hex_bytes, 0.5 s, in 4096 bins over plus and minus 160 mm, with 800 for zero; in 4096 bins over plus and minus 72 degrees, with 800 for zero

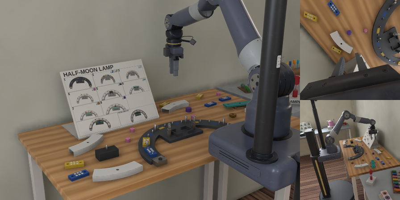R 102 419 1613, 0 100 1, 30 1 -95, 35. Base. Camera 612, 0 32 95, 100 1 0

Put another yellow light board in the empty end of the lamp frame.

8008017FF800800800AD792E58182C
